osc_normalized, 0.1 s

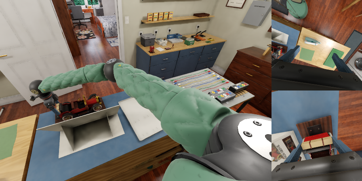R 907 113 120, -1 -11 -99, 99 -13 1, 97. L 468 650 656, 0 0 -100, 0 100 0, 110. Base. Head -34 41. Camera 132 -39 789, 62 -42 -66, -56 -83 1

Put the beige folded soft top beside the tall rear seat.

[-0.001, 0.000, 0.003, 0.000, 0.000, 0.000, -0.56, 0.000, 0.000, 0.000, 0.000, 0.000, 0.000, -1.00, 0.000, 0.000, 0.000, 0.000, 0.000]
